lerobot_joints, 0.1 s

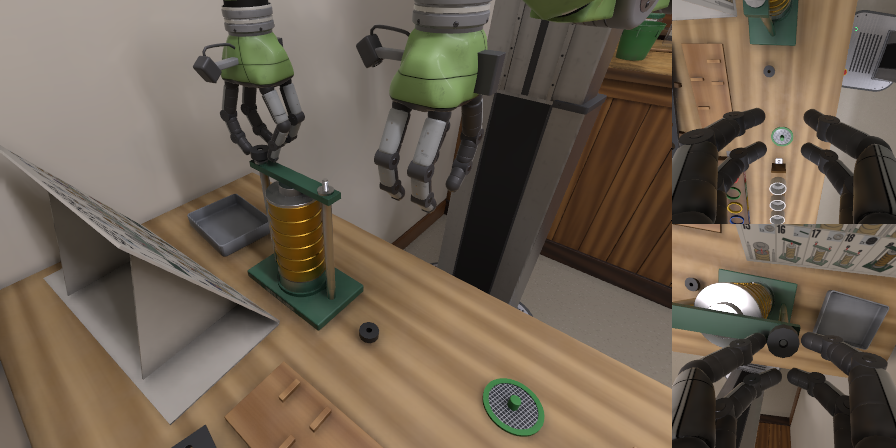R joints -12 12 75 16 134 129 -142, 581 -90 239, 0 0 -100, 30 -95 0, 32, tips 19 -24 147, 18 24 147, -18 10 142, -18 -10 142. L joints -4 -2 80 36 61 -149 71, 543 167 263, 0 0 -100, -99 -11 0, 35, tips 19 25 147, 18 -26 147, -18 -25 146, -18 26 146. Torso joints 830. Camera 830 355 464, -51 -61 -60, -75 66 -3
{"right_j1.pos": -12.3, "right_j2.pos": 11.7, "right_j3.pos": 75.5, "right_j4.pos": 15.6, "right_j5.pos": 133.6, "right_j6.pos": 128.6, "right_j7.pos": -141.5, "right_grip.pos": 26, "right_thumb_x.pos": 19.0, "right_thumb_y.pos": -24.0, "right_thumb_z.pos": 146.7, "right_index_x.pos": 18.4, "right_index_y.pos": 24.2, "right_index_z.pos": 146.7, "right_middle_x.pos": -18.4, "right_middle_y.pos": 10.4, "right_middle_z.pos": 142.3, "right_ring_x.pos": -18.4, "right_ring_y.pos": -10.3, "right_ring_z.pos": 142.3, "left_j1.pos": -4.0, "left_j2.pos": -2.3, "left_j3.pos": 80.1, "left_j4.pos": 35.6, "left_j5.pos": 60.8, "left_j6.pos": -149.0, "left_j7.pos": 71.0, "left_grip.pos": 28, "left_thumb_x.pos": 18.7, "left_thumb_y.pos": 25.5, "left_thumb_z.pos": 146.6, "left_index_x.pos": 18.4, "left_index_y.pos": -25.6, "left_index_z.pos": 146.6, "left_middle_x.pos": -18.4, "left_middle_y.pos": -24.9, "left_middle_z.pos": 146.4, "left_ring_x.pos": -18.4, "left_ring_y.pos": 25.6, "left_ring_z.pos": 146.2, "t1.pos": 830.5}

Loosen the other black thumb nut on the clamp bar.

{"right_j1.pos": -12.3, "right_j2.pos": 11.8, "right_j3.pos": 75.4, "right_j4.pos": 15.5, "right_j5.pos": 133.6, "right_j6.pos": 128.7, "right_j7.pos": -141.4, "right_grip.pos": 29, "right_thumb_x.pos": 19.0, "right_thumb_y.pos": -26.0, "right_thumb_z.pos": 146.7, "right_index_x.pos": 18.4, "right_index_y.pos": 26.0, "right_index_z.pos": 147.0, "right_middle_x.pos": -18.4, "right_middle_y.pos": 23.4, "right_middle_z.pos": 146.3, "right_ring_x.pos": -18.4, "right_ring_y.pos": -23.3, "right_ring_z.pos": 146.3, "left_j1.pos": -4.0, "left_j2.pos": -2.3, "left_j3.pos": 80.1, "left_j4.pos": 35.6, "left_j5.pos": 60.8, "left_j6.pos": -149.0, "left_j7.pos": 71.0, "left_grip.pos": 28, "left_thumb_x.pos": 18.7, "left_thumb_y.pos": 25.7, "left_thumb_z.pos": 146.6, "left_index_x.pos": 18.4, "left_index_y.pos": -25.8, "left_index_z.pos": 146.7, "left_middle_x.pos": -18.4, "left_middle_y.pos": -25.2, "left_middle_z.pos": 146.5, "left_ring_x.pos": -18.4, "left_ring_y.pos": 25.8, "left_ring_z.pos": 146.3, "t1.pos": 830.5}
